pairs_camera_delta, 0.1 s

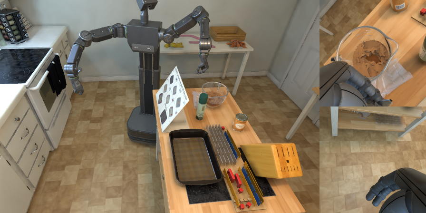R -625 -121 1536, -40 42 82, 62 78 -9, 30, tips 13 18 105, 20 60 105, 5 61 105, -8 34 55, -18 33 50. L 271 -237 1392, -56 65 51, -83 -41 -38, 0, tips 12 -33 104, 19 -40 104, 5 -43 105, -9 -36 47, -18 -36 43. Base. Camera 1894, 3 -77 -64

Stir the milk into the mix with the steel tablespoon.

R: position x=+0 y=+0 z=+0 rotation rx=+0.0 ry=+0.1 rz=-0.1 grip=+1 thumb thumb_x=+0 thumb_y=+0 thumb_z=+0 middle middle_x=+0 middle_y=-1 middle_z=+1 ring ring_x=+0 ring_y=+0 ring_z=+0 little little_x=+0 little_y=+0 little_z=+0 | L: position x=-20 y=+27 z=+23 rotation rx=+10.1 ry=-0.8 rz=+0.6 thumb thumb_x=+10 thumb_y=-35 thumb_z=-22 index index_x=-7 index_y=+21 index_z=-14 middle middle_x=-2 middle_y=+17 middle_z=-12 ring ring_x=+0 ring_y=+0 ring_z=+0 little little_x=+0 little_y=+0 little_z=+0 | base forward=+0 left=+0 turn_left=+0.0
